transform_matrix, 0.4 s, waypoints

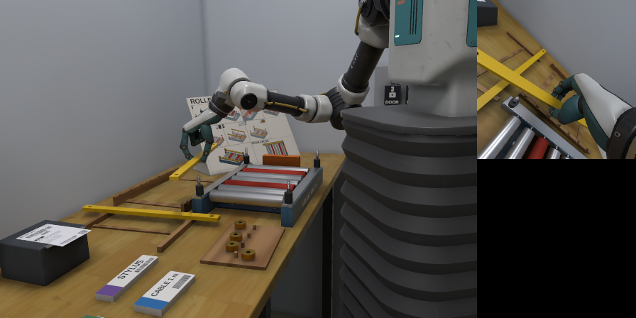R 430 -411 136, 3 -1 -100, 94 -34 3, 16, tips 15 31 124, 24 62 125, 7 62 125, -10 43 56, -22 42 51. Base. Camera 486 693 380, -15 -96 -22, -99 16 -4
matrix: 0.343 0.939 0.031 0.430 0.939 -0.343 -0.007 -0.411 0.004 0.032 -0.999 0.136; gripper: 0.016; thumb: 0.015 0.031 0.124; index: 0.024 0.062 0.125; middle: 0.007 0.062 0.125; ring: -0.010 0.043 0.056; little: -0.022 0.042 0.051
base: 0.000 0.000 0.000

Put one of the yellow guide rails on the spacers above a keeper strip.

matrix: 0.343 0.939 0.032 0.429 0.939 -0.343 -0.008 -0.411 0.004 0.033 -0.999 0.137; gripper: 0.001; thumb: 0.018 0.059 0.113; index: 0.021 0.047 0.119; middle: 0.006 0.047 0.118; ring: -0.011 0.043 0.056
base: 0.001 0.000 -0.167
